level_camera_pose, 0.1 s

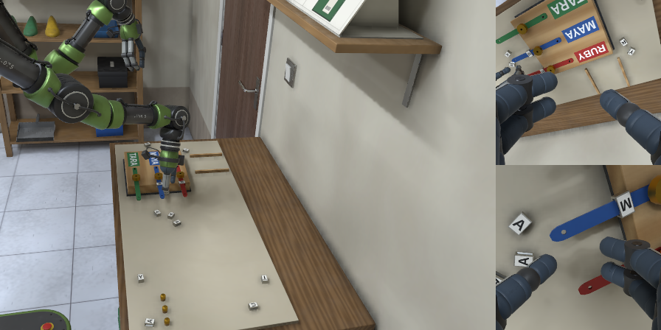R -175 858 1288, -5 97 22, 2 -22 98, 35, tips 0 -27 145, 12 26 147, -12 26 146. L -324 568 1578, 23 96 -18, 28 11 95, 35, tips 0 27 145, 12 -25 147, -12 -26 146. Base. Camera 957, 5 51 86, 100 -10 0
R456714572495597522502478598035t500500500i500500500m500500500 L419642645523596482528511595035t500500500i500500500m500500500 B500500500

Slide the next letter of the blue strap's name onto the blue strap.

R458714568501595530554474580035 Lt500499500m500499501
